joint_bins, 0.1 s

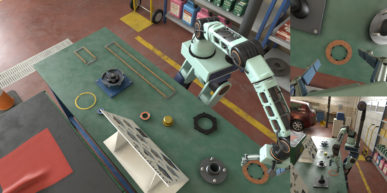R joints -76 64 13 56 -14 62 40, 126 646 52, 0 -2 -100, 75 -66 2, 138. Torso joints 386. Base. Camera 709 751 1077, -23 -55 -80, -90 42 -3

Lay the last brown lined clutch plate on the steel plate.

128 129 128 127 128 128 128 254 128 128 128 128
